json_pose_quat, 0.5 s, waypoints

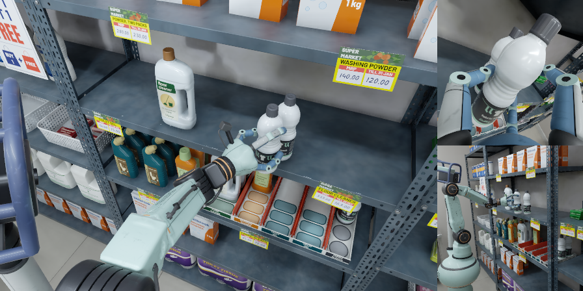R 490 -73 520, 90 -43 3, -43 -90 3, 77, tips 0 -36 147, 40 32 147, -41 31 147. Base. Camera -122 -197 1071, 66 29 -69, 40 -91 0
{"arm": {"position": [0.490, -0.073, 0.520], "rotation": [0.169, 0.683, -0.142, 0.696], "gripper": 0.077, "thumb": [0.000, -0.036, 0.147], "index": [0.040, 0.032, 0.147], "middle": [-0.041, 0.031, 0.147]}, "base": [0.000, 0.000, 0.000]}

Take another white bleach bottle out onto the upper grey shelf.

{"arm": {"position": [0.561, 0.001, 0.526], "rotation": [0.146, 0.688, -0.117, 0.701], "gripper": 0.062, "thumb": [0.000, -0.009, 0.138], "index": [0.031, 0.016, 0.145], "middle": [-0.030, 0.016, 0.145]}}
